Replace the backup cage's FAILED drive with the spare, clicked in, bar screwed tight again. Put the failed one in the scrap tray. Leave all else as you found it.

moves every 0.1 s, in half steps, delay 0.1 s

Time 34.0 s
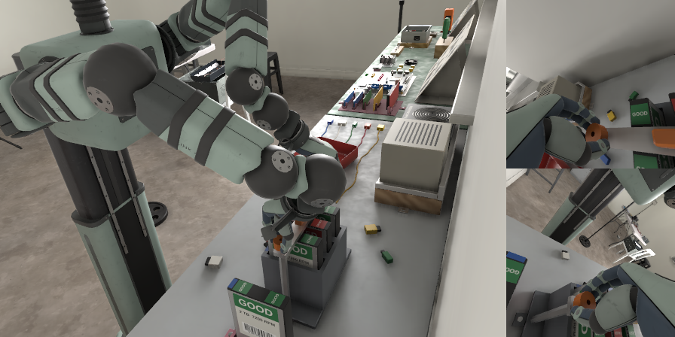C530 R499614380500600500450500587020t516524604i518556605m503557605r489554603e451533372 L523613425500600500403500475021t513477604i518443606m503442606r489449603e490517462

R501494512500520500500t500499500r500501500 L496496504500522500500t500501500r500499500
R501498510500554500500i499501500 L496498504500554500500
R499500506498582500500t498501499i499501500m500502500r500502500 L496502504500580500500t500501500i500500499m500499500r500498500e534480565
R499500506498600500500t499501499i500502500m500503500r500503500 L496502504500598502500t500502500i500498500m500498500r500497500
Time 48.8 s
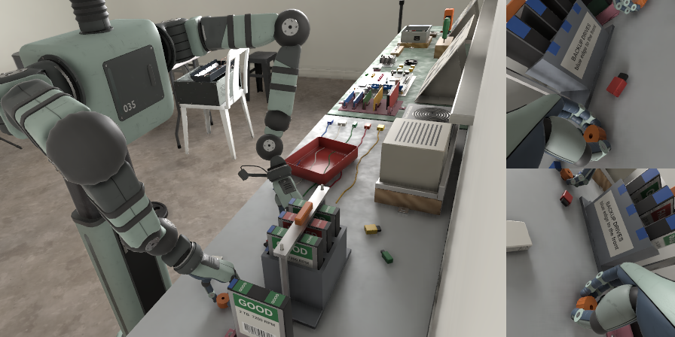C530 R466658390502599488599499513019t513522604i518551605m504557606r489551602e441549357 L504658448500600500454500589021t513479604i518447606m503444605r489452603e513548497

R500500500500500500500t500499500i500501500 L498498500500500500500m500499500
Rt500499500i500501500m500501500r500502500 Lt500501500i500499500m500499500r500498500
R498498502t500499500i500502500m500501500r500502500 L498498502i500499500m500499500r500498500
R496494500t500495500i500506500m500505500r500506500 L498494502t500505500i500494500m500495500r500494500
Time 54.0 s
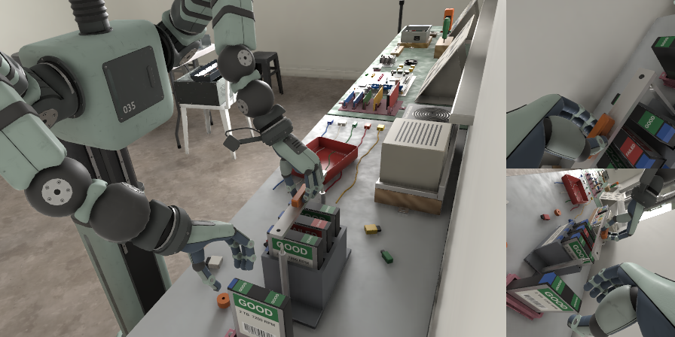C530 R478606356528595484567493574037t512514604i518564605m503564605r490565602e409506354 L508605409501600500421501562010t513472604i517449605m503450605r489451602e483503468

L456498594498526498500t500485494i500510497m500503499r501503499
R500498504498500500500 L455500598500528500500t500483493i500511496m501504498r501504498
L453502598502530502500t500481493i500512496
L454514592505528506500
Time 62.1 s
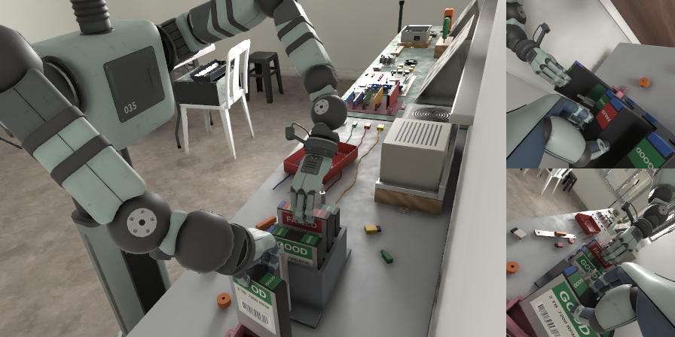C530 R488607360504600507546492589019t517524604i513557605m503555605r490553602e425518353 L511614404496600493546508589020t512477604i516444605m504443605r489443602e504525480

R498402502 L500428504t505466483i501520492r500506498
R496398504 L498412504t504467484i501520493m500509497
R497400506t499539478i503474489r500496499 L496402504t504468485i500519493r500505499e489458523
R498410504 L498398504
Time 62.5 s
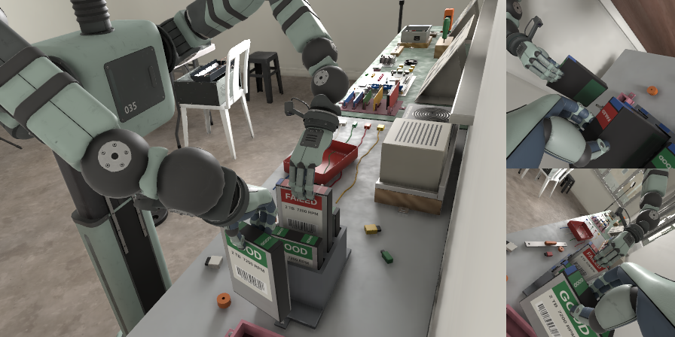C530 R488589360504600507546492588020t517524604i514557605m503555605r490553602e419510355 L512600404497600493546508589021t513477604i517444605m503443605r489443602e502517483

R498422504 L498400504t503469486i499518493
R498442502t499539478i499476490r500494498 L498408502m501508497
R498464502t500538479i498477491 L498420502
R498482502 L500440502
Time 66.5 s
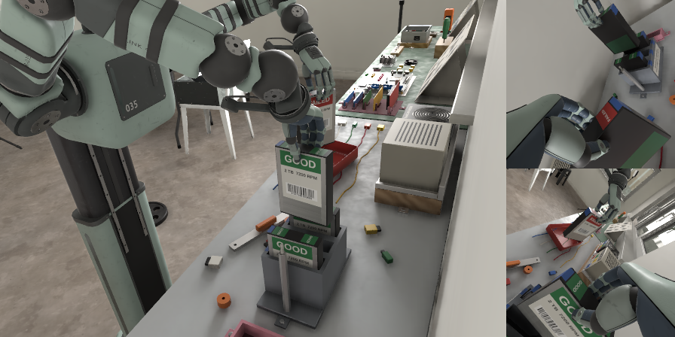C530 R511586405502600502550497587021t512523604i514556605m503556605r489555602e437505376 L528590491504600495450506586021t512477604i518444605m504443605r490443603e478553567

R494548497 L512538591502468498500e450588518
R494532501 L513540595502466500500e442560519
R496514500 L513540595500468500500t502469486e442540517
R496502500 L512542591500470498500e438522519
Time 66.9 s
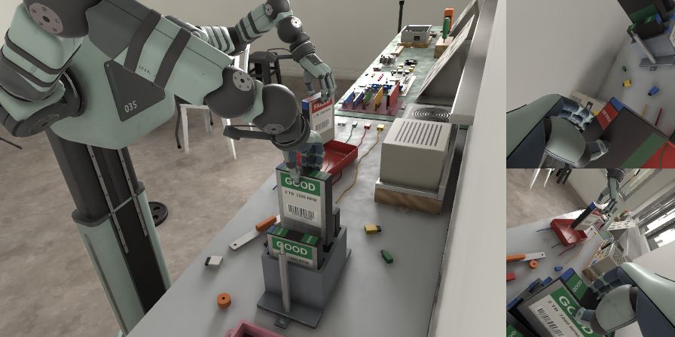C530 R510595405503600503550496587021t512523604i514556605m503556605r489555602e440508375 L531599509505600497432506573021t512477604i518444605m504443605r490443603e469568570

L513552577502474498500e444508518
L507566547502482498500e457508511
L500568522500490498500
L499558506
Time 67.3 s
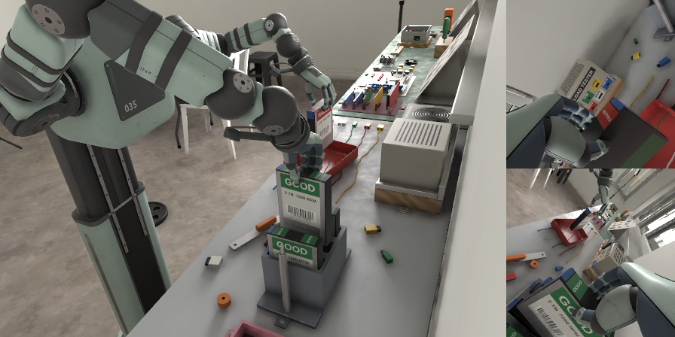C530 R510595405503600502550497587020t512523604i514556605m503556605r489555602e440509375 L533613524506600498421506561021t512477604i518444605m504443605r490444603e457572573

R496496498 L498544500
Rt503539479m500490496 L496528498
L494516499
L496512498
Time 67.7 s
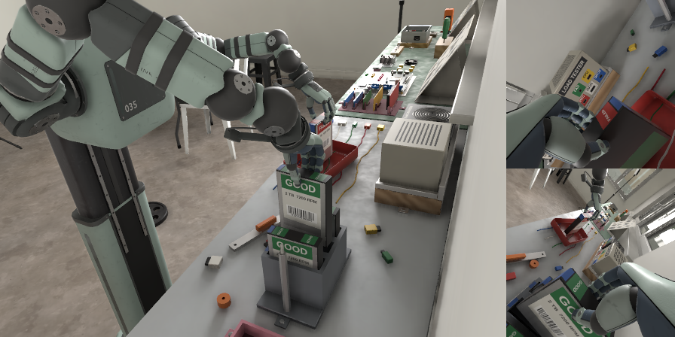C530 R511595405503600503550497587020t512523604i514556605m502556605r489555602e440509375 L533623524506600498421506560021t513477604i518444605m504443605r490444603e453575573

L496508498
Rm501491496r500495498
hold
hold
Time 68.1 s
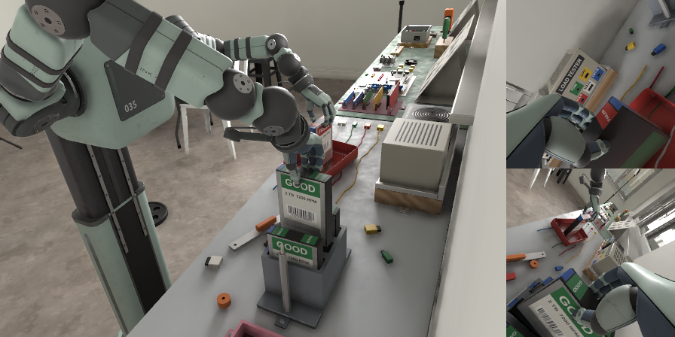C530 R510595405503600503550496587020t512523604i513556605m502556605r489555602e440509375 L533625524506600498421507560021t513477604i518444605m504443605r490444603e453576573

hold
hold
R496494496i503475489m501491497
Lt503468486
hold
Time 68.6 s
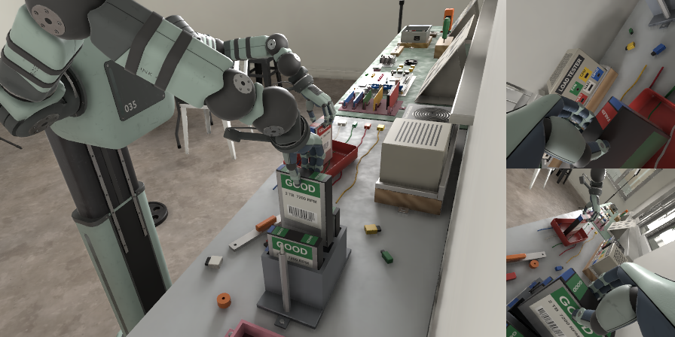C530 R510595405503600503550497587021t512523604i517556605m502556605r488556602e440509375 L533625524506600497421507560021t513477604i518444605m504443605r490444603e453576573

Ri499480492
Rt503539480i498482493r500494498
Rt504538480i497483493
L496498500
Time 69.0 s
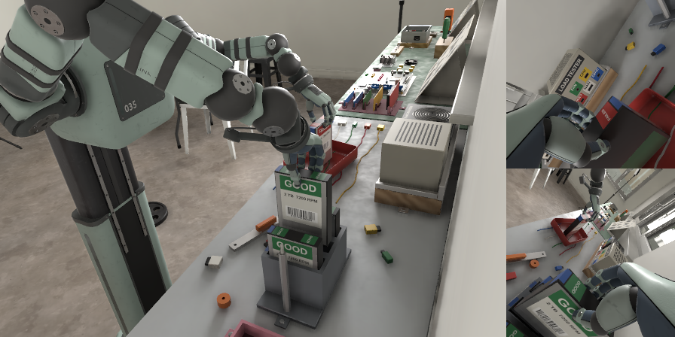C530 R510595404503600503550497587021t511523604i520555605m502557605r489557602e440509375 L533625524506600497421507560021t513477604i518444605m504444605r490444603e453576573

Rt504537481m501491496 L496500498
Rt504537481i499480492 L496500498
Rt504538480i499479491m501490496
Rt505539479i499478491
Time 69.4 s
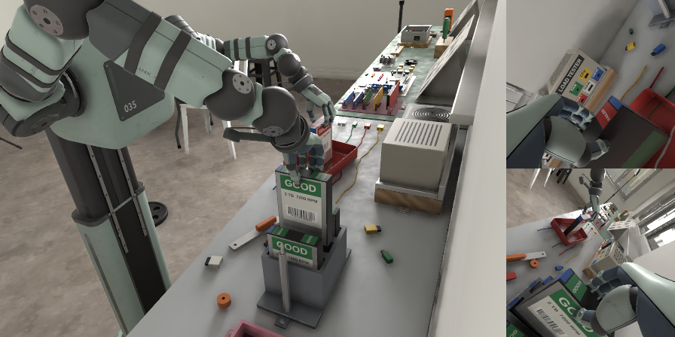C530 R510595404503600503550496587021t511523604i518556605m502557605r488557602e440509375 L533625524507600497421507560021t513477604i518444605m504444604r490444603e453576573

hold
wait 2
L496500500
hold
hold
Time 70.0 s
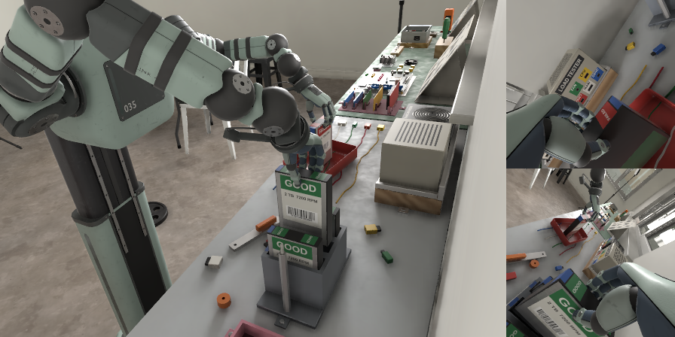C530 R510595404503600503550496587021t511523604i518556605m502557605r488557602e440509375 L533625524507600497421507560021t513477604i518444605m504444604r490444602e453576573

R496498496502496502500 Lt502472488i499517494m500506498r501505498
R495502494502492502500 L498504500t500487496i499507498m500503499r500502499
R497504494 L498504500500498500500t499500500i500499500m500499500r500499500
R498506498 Lt499501500
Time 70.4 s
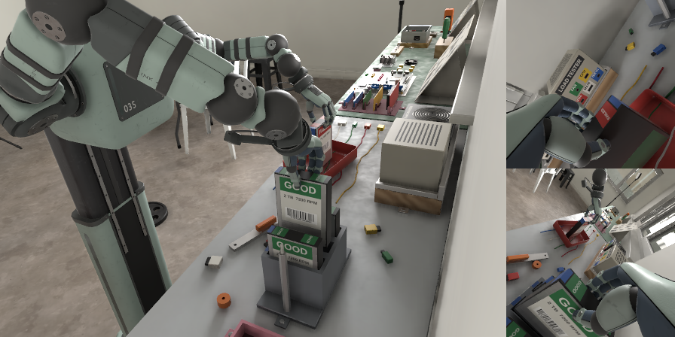C530 R510596403502600504547496588021t511523604i518556605m502557605r488557602e441511374 L533625523507600497420507560022t514478604i517443605m504443605r490443602e453576573

R496508502500500500500 Lm500499500r500499500
R496510502 L496502502500502500500t500501500i501500500r500499500
R496510500 L496490502t500502500i500498500m500498500r500497500
R496510498 L496478500t500507500i500494500m500494500r500494500
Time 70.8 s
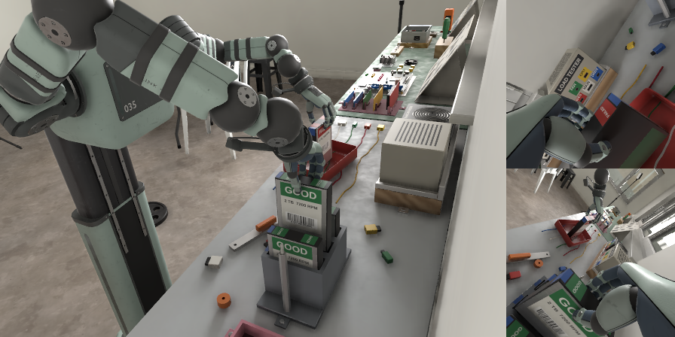C530 R510599404501600504547496588021t511523604i518556605m502557605r488557602e442512374 L533626524506600497421507561025t514480604i518441605m504442605r490442602e453576573

R496508498t506539479 L496464498t499510500i499489500m500491500r500491500
R496504498 L496458498t499508500m500491500
L498464498i500495500m500495500
L496472498t500501500i500501500m500499500
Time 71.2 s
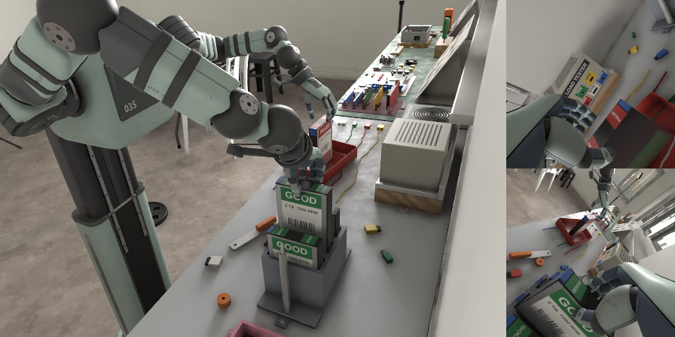C530 R510602404501600504547496588021t511523604i518556605m502557605r488557602e443513374 L533618524507600497421507561044t513489604i518431605m504432605r490433602e454573573

L496484500
hold
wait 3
L496496498
L495496494
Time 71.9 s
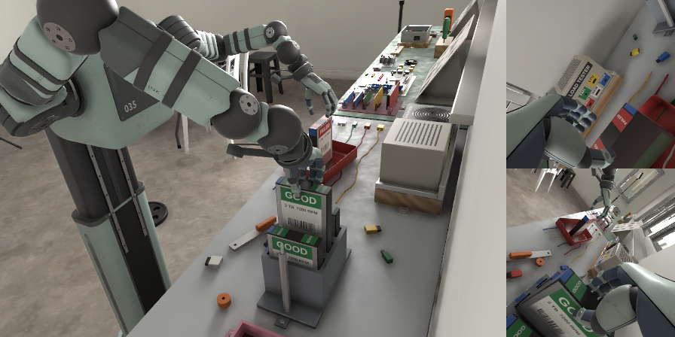C530 R510602404501600504547496588021t511523604i518556605m502557605r488557602e443513374 L533616524506600497421507561043t513489604i518433605m504432605r490433602e454573573

hold
hold
R496508500 L491498489t500499500i500501500r499501500
R496524500 L483500476500502502500t500496500i500504500m500504500r499504500e510502497
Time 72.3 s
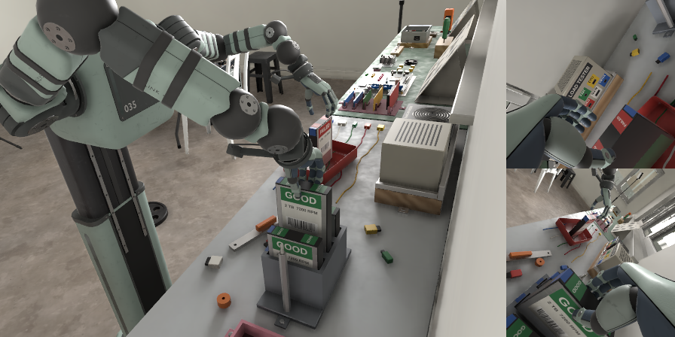C530 R510602404502600504547496588021t511523604i518556605m502557605r488557602e443514374 L533616523507600497421507560043t513489604i518433605m504432605r490433602e454573573

R496542498 L471502455502506504500t500495500i500505500r500505500e518498496
R498554498t507540478 L463502438503510506500t500495500i500505500m500504500
R496558498 L453504423503510508500t500499500i500501500m500499500
R496556498 L446506418503510508500t500490499i500505499m500502500r500501500
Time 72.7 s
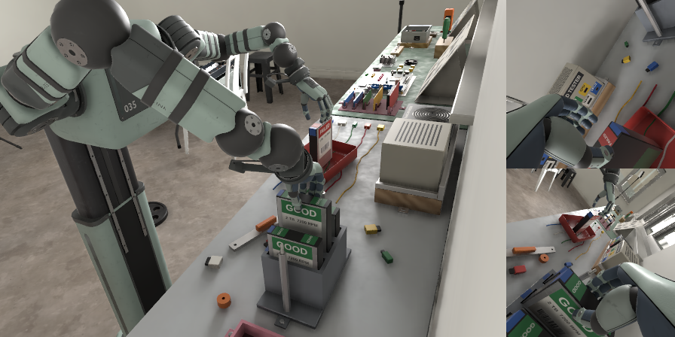C530 R510613404501600504547496588021t512523604i518556605m502557605r488557602e447522373 L527617512503600499424503565034t513484604i518438605m504436605r490437602e459570573

R496544500 L444506416503512506500t499500500i500501500m500501500
R496530500 L446508414501512506500t500497500i500502500m500501500
R496522498 L446510416501512506500t500503501i500499501m500502501
R496520498 L444514416501512506500i500499500
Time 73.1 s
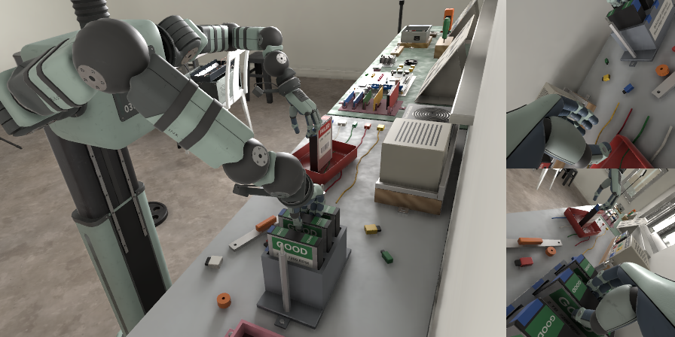C530 R510622404501600504546496588021t512523604i518556605m502557605r488557602e450527373 L517618495499600501429498570030t513481604i518440605m504437605r490438602e469562571

R496526498 L447520420501510508500
R496536498 L453526419501510510500
R496542498i499477491m502489496r502495499 L454530417501512506500
R496546498 L454534417500512500500
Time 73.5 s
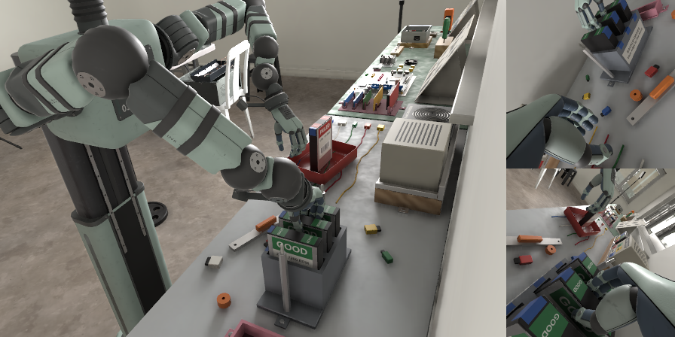C530 R510623404504600505546494589020t512523604i518556605m502556604r488556602e450529373 L504623475493600503436493576031t513483605i518439605m504439606r490438602e496537550

R496548500 L455538421497512494500
R506500499500500500500 L506502499500500500500
hold
R506504503
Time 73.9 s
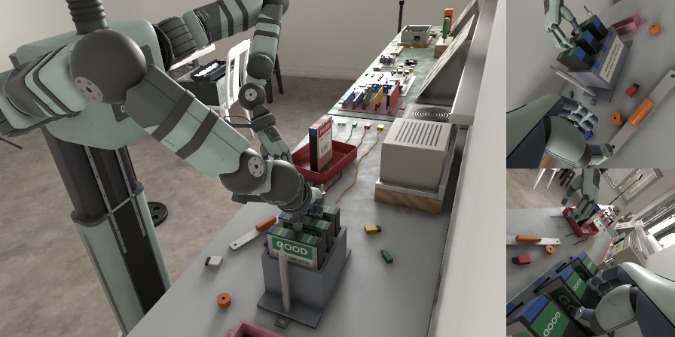C530 R511623403505600506546492588021t514524604i519557605m504557605r490557602e450529372 L499628466495600504439493579031t513483605i518439605m504439606r490438602e503536539

hold
hold
hold
R502502502
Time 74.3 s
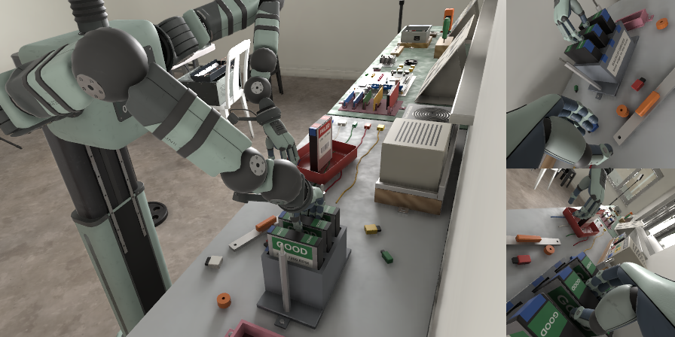C530 R511623403505600506546493589020t515523604i519556605m504556605r490556602e450529373 L501627468494600504438493578031t513483605i518439605m504439606r490438602e501536542

R500502500
R500500500
R498500500
L496500498
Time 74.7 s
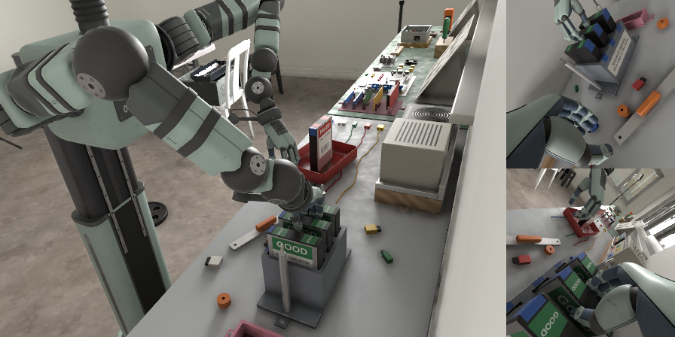C530 R511623403505600505546493589020t514523604i519556605m504556605r490556602e450528372 L501627468494600503438493578031t513483605i518439605m504439606r490438602e501536543

L491504489500502500500
L481508474500504498500
L471516453498506496500
L459528438497508494500
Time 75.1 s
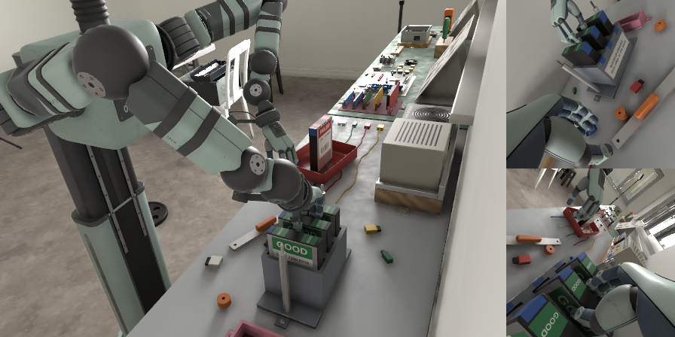C530 R511623403505600505546493589020t514523604i519556605m504556605r490556602e450528372 L499628465495600503439494579031t513483605i518439605m504439606r490438602e504535538

L454540431495510493500
L456552435495510494500
L471564457496506496500
L484564480
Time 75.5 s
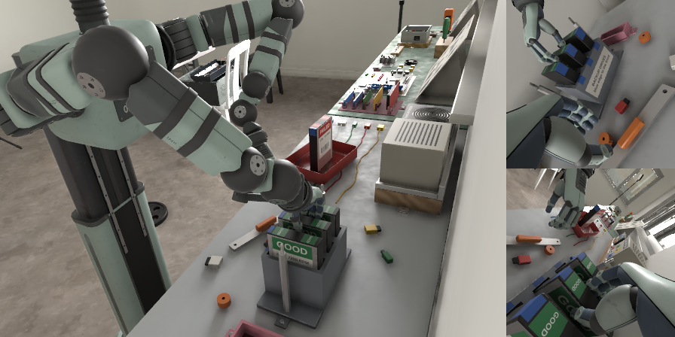C530 R511623403505600506546493589020t514523604i519556605m504556605r490556602e450528373 L490638449499600501446499584031t513483605i518439605m504439606r490438602e513547513

L496548496e498554500
L498530500e499534508
Rt505539478i498478490r500494498 L500514502e498514504
Le500500498
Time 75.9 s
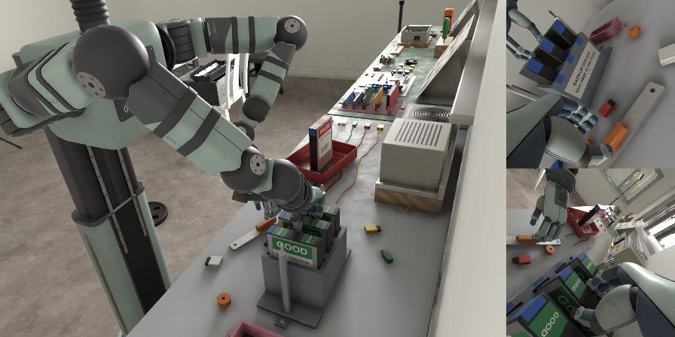C530 R511623403505600505546493589020t514523604i519556605m504556605r490556602e450528372 L489648448500600500446500584031t513483605i518439605m504439606r490438602e513555513

hold
hold
hold
hold
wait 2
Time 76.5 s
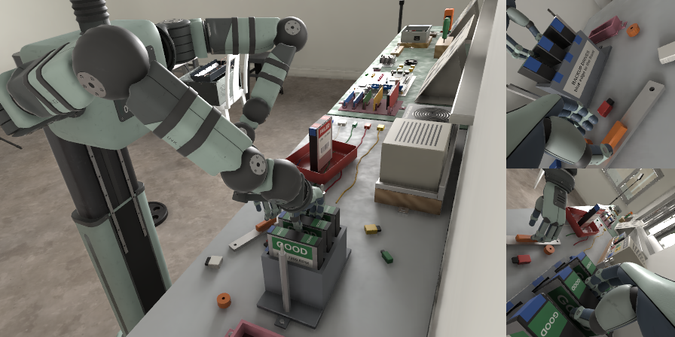C530 R511623403505600505546493588020t515523604i522556605m505556605r490556602e450528372 L489648448500600500446500584031t513483605i518439605m504439606r490438602e513555513

R496496500500500502500 L500510502r500501500
R496492502498500504500 L502520502
R494490503498500504500 L500528500
R494486503498500504500t505540478i495477490 L498530500
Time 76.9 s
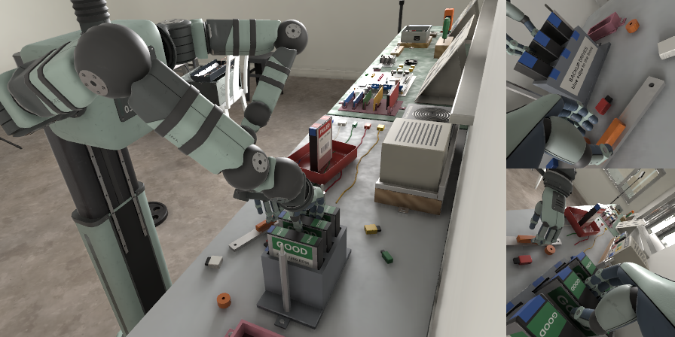C530 R511622403503600504546495588020t514523604i522556605m505556605r490556602e450527373 L490651448500600500446500584031t513483605i518439605m504439606r490439602e512557513

L496526500
L496520500
L494510501
hold
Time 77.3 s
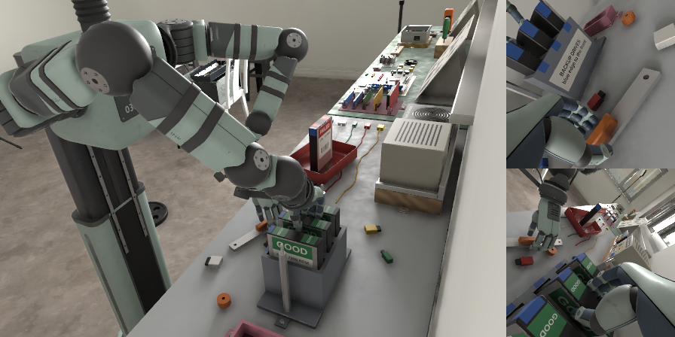C530 R510622404501600504546496589021t513523604i517556605m504556605r489557602e450527373 L490657448500600500446500584031t513483605i518439605m504439606r490439602e512561511

L496500502
hold
R496490502t505531486i500482494m500491496r500495499 Lt500497499i500501500m500503499r500502500
R496494500500498500500t502512497i500494499m500497499r500498500 Lt500494499i500505500m500506499r500506500
R496498500t500499500i500501500m500501500r500501500 L496498500t500490500i500508500m500509500r500509500
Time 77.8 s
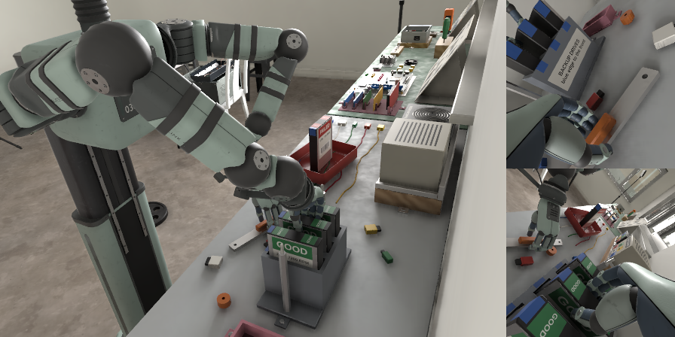C530 R510622404501600505545495589021t513523604i518557605m504556605r489557602e450527373 L490657448500600500446500584027t513480604i518440605m504441605r490441602e512562511

Lt500491500i500510500m499504500r500506500
Ri499501500m500502500r500501500 Lt500497500i500505500m499504500r500506500
Rt500500499r500501500 Lt500497500i500505500m500504500
Rt500498500i500502500m500504500r500503500 L498498500500498500500t501491497i500505498m500503499r500505500
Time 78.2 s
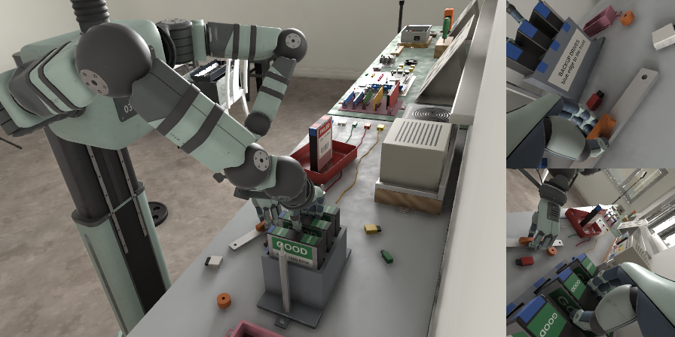C530 R510622403501600504545495589025t513521604i517559605m504557606r489558602e450527373 L489657448500600500446500584014t513474604i518448605m503447605r490449603e512562511

Rt500493500i500506500m500507500r500506500 Lt502477491i499512495m501506497
R498498500500502500500t500495500i501507499m500508499r500505500 L498498502500502500500t504468484i499517492m500508496
R498488502t500497500i500504500m500509499r500502500 L498486502t503473487i499516494m500507497r500506498e499494510
R498476502i501500500m500509500r500499500 L498474502i500517493m500508497
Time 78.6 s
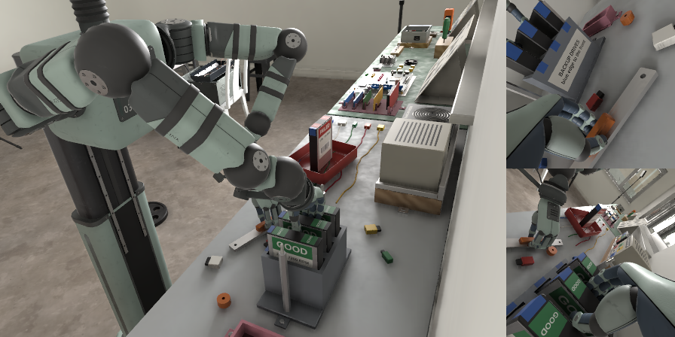C530 R510621403501600505546496589033t513517604i517565605m504560604r489563602e450527373 L489656448500600500446500584008t513470603i517448605m503449604r489451603e512561512

R498462504t499499500i500498500m500508500 L498470502t502475488r501506497
R494454497498502500500t500497500i500501500m500504500r500503500 L498470502t501478490i500517493m501507497r501505498
R474454481498512496500t500495500i500503500m500502500r500505500 L498480500t500480492i499514495m501506498r501504499
R450462463495524493500m500500501 Lt499482493i499512496m500504498r500502499
